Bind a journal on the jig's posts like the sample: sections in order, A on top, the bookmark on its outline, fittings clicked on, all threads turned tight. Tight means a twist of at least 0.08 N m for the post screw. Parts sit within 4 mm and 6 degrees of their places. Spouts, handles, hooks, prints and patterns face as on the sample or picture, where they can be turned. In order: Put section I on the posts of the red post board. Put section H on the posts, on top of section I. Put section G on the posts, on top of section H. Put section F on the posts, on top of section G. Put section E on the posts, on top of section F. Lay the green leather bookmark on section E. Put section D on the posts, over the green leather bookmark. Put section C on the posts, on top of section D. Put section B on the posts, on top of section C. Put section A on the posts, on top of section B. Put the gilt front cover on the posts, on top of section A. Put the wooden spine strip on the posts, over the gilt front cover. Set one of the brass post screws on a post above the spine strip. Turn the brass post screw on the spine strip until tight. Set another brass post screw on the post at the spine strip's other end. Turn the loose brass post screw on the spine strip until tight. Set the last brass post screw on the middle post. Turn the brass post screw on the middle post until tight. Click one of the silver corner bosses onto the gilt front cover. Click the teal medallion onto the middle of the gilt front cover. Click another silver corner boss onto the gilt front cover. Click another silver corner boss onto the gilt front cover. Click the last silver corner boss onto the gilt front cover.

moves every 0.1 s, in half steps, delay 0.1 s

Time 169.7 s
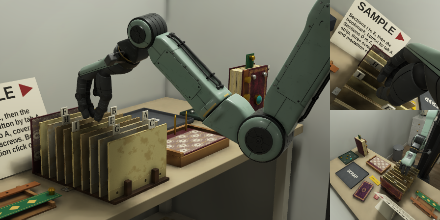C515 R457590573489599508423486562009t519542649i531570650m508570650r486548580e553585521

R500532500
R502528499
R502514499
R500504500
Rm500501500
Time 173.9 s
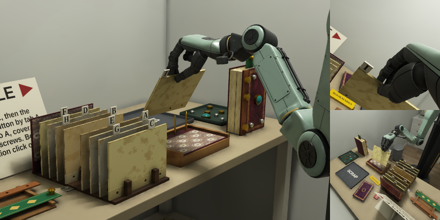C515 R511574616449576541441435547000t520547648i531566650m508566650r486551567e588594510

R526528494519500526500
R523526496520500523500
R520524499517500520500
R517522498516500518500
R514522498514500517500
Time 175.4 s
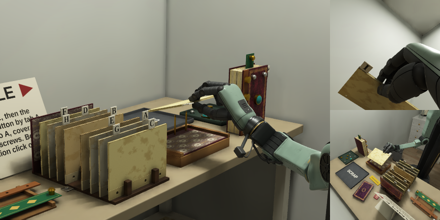C515 R524593617423513563490401508000t520547648i531566650m508565650r486551567e591594501

R501514507
hold
hold
hold
R500512497503500503500
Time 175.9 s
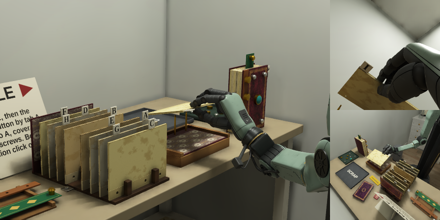C515 R524596619423508563494400505000t520547648i531566650m508565650r486551567e590594506

R502522496507502505500
R503526497508502506500
R503526497508502506500
R503526497507502505500
R502522499505500503500
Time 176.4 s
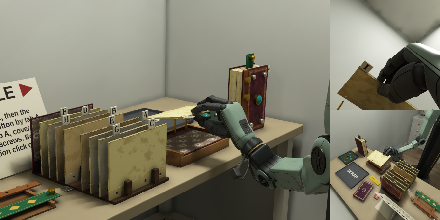C515 R525602618424501564498400499000t520547648i531566650m508565650r486551567e589594510

R500520500503500503500
R500518500
R500516500
R500514500
R500508500501500502500
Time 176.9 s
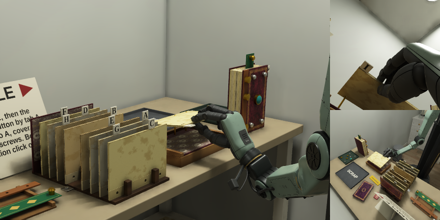C515 R525607618424498565501400497000t520547648i531566650m508565650r486551567e588593515

hold
hold
hold
R500500500t501512496i499494498m499494498
Rt500501500i500499500m500499500
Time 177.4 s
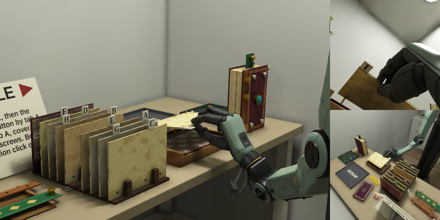C515 R525608618424497565501400497000t520547648i531566650m508565650r486551567e588593516

Rt500499500i500501500m500501500
hold
Rt500500499i500501499m500501499
Rt500500499m500501499
Rt500498500i500503500m500503500
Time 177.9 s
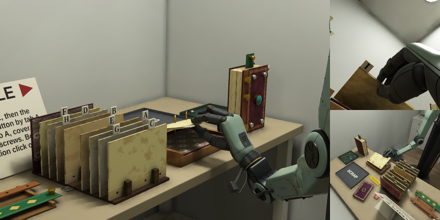C515 R525608618424497565501400497004t520545649i531568650m508567650r486551567e588593516

Rt500498500
R500500500497498497500i500501500
R498502501493498495500
R500504503492498494500t500501499
R498506501491498492500
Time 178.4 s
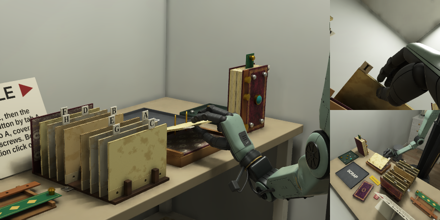C515 R525608618423500564499400499010t519541649i531570650m508570650r486551567e588593515

R498510501488498489500t500502499
R498516501487498488500
R498522501487500485500
R500530500486500483500
R505528496487500485500t500501500
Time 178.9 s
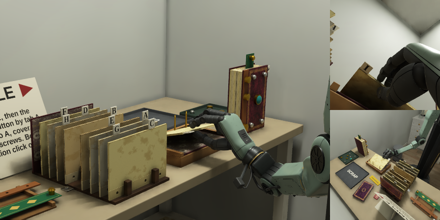C515 R524614618423517562487402511008t520543648i531570650m508570650r486551567e590594509

R512522490491500489500
R518506484494500490500t500501501
R521486485492500488500
R511470485488500486500
R499456490486500483500t500499500r500499503
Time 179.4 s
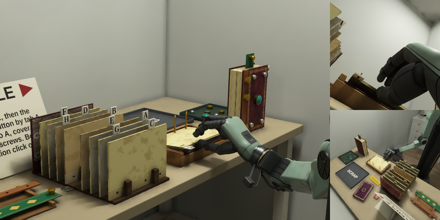C515 R528617616426530560476405519008t520543649i531570650m508570650r486551567e591594502

R491448492484500482500r500499506
R488446492484500482500i499500500r500499507
R479454491486500483500t500499500r500499507
R471460491489500484500r500499506
R467462489490500485500r500499505
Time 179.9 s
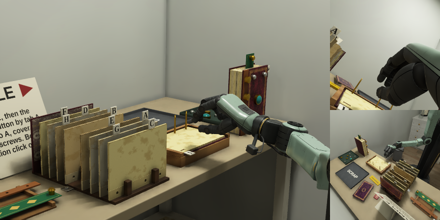C515 R526605613433551554461414532009t519542649i531570650m508570650r486550575e592593492

R467462489488500486500r500499503
R468462490488500486500
R468462490488500486500
R468464490488500486500
R467464492488500486500
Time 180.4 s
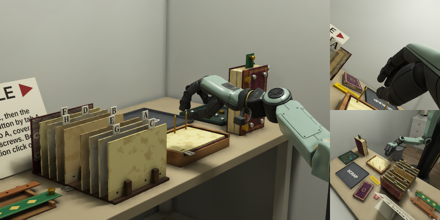C515 R517595610441565548449424541009t519542649i530570650m508570650r486548580e594594493

R462462490487500485500
R457458487484500482500
R453456485484500482500
R444458484483500480500
R426468479483500477500
